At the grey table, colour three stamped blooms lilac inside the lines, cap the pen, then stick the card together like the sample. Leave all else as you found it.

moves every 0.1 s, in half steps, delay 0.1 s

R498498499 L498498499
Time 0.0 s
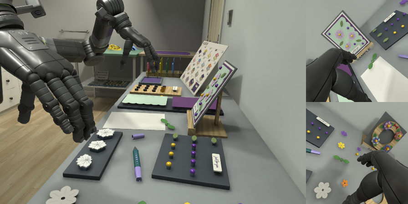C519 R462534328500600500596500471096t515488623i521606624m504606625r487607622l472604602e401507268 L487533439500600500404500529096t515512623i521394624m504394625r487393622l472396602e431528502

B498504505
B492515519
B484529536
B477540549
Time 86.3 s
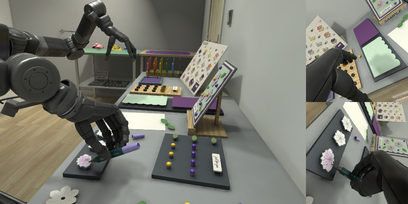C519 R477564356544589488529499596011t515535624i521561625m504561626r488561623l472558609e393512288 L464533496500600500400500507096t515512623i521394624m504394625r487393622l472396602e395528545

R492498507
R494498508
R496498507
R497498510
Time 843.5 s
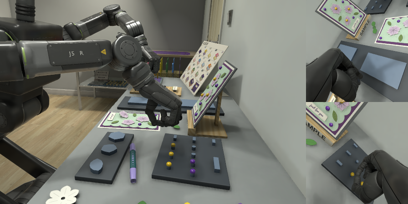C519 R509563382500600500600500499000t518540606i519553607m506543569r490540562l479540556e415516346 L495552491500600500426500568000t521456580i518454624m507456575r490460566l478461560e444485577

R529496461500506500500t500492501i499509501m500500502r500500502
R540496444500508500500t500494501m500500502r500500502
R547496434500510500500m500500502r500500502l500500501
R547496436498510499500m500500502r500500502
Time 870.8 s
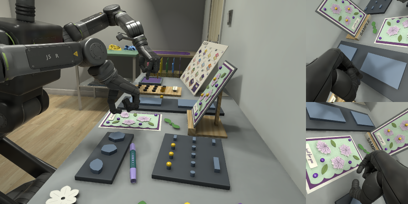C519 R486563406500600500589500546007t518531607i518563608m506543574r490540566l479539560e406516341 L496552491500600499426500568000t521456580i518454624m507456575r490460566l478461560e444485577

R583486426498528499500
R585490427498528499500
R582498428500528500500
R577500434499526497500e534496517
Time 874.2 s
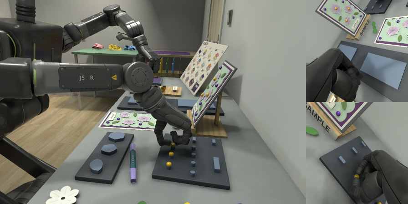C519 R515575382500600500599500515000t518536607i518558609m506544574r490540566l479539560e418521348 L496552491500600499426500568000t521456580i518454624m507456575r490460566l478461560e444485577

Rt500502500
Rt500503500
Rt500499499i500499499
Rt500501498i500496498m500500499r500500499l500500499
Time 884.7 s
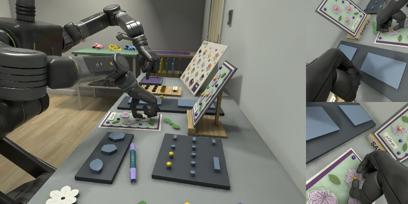C519 R494579436500600500597500523007t518531607i518562608m506544574r490540566l478540559e433522360 L496552491500600499426500568000t521456580i518454624m507456575r490460566l478461560e444485577

R500498500
R500498500
R500498500
R500498500
R500498500
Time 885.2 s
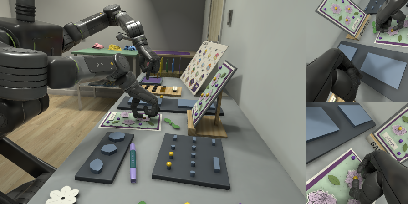C519 R495579436500600500597500523007t518531607i518562608m506544574r490540566l478540559e433522360 L496552491500600499426500568000t521456580i518454624m507456575r490460566l478461560e444485577

hold
hold
hold
hold
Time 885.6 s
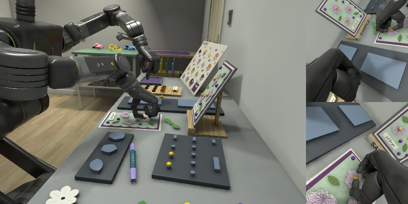C519 R495579436500600500597500523007t518531607i518562608m506544574r490540566l478540559e433523360 L496552491500600499426500568000t521456580i518454624m507456575r490460566l478461560e444485577

hold
hold
R498494499
R498492499
R498490499
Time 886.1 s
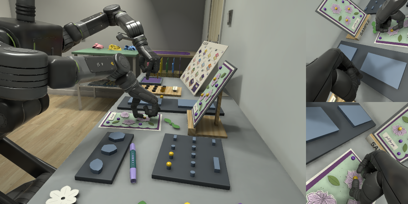C519 R495578436500600500597500523007t518531607i518562608m506544574r490540566l478540559e433522360 L496552491500600499426500568000t521456580i518454624m507456575r490460566l478461560e444485577

R498490499
R502492501
R504492502
R507494504
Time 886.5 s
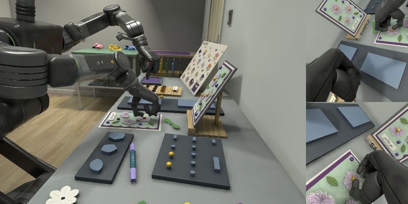C519 R496577436500600500597500523007t518531607i518562608m506544574r490540566l478540559e433522361 L496552491500600499426500568000t521456580i518454624m507456575r490460566l478461560e444485577

R508496502
R508500502
R504502502
R501504503
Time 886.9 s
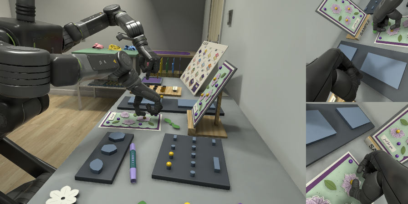C519 R497577436500600500597500523007t518531607i518562608m506544574r490540566l478540559e434522362 L496552491500600499426500568000t521456580i518454624m507456575r490460566l478461560e444485577

R499506502
R498506499
R498504499
R498504499
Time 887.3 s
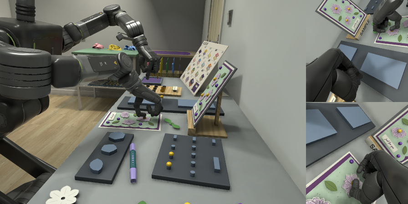C519 R497578437500600500597500523006t518532606i518562608m506544574r490540566l478540559e434522362 L495552491500600499426500568000t521456580i518454624m507456575r490460566l478461560e444485577

R498504499
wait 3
R498500499
R498498499t499499501
R498492499t499499502
R499486502
R504484509
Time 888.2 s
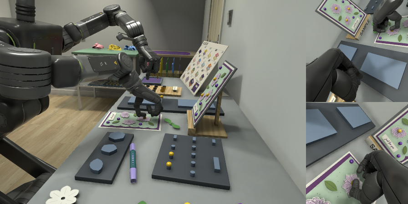C519 R498578437500600500597500523007t517531607i518562608m506544574r490540566l478540559e434522362 L496552491500600499426500568000t521456580i518454624m507456575r490460566l478461560e444485577

R511486517t501500499e516488517
R521492524
R526498529
R523506530
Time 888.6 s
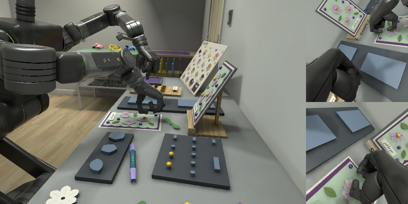C519 R502576441500600500597500523007t518531606i518562608m506544574r490540566l478540559e438521366 L496552491500600499426500568000t521456580i518454624m507456575r490460566l478461560e444485577

R518508523
R509508514
R504510505
R502510501
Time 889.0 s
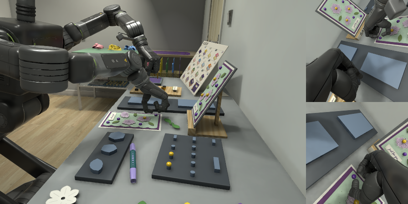C519 R504578445500600500597500523007t518531606i518562608m506544574r490540566l478540559e441522370 L496552491500600499426500568000t521456580i518454624m507456575r490460566l478461560e444485577

R500508500
R500504500
R502502501
R504500500
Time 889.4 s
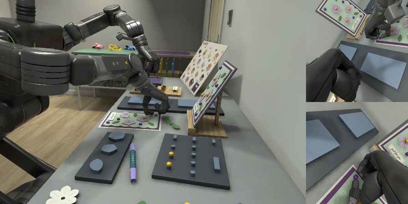C519 R505579445500600500597500523007t518531606i518562608m506544574r490540566l478540559e441523370 L496552491500600499426500568000t521456580i518454624m507456575r490460566l478461560e444485577

R504500500
R503498499
R502498501
R502496501
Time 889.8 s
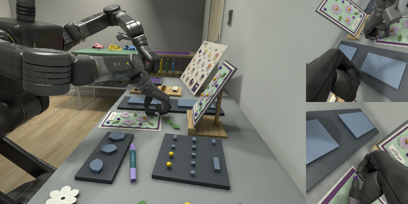C519 R506580445500600500597500523007t518531606i518562608m506544574r490540566l478540559e441523371 L496552491500600499426500568000t521456580i518454624m507456575r490460566l478461560e444485577

hold
hold
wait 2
R498496499
R496494498
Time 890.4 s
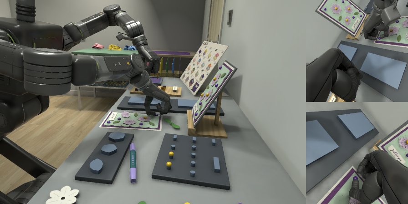C519 R506579445500600500597500523007t518531606i518562608m506544574r490540566l478540559e441523371 L496552491500600499426500568000t521456580i518454624m507456575r490460566l478461560e444485577

R496488498
R497480496
R497472494
R498464481
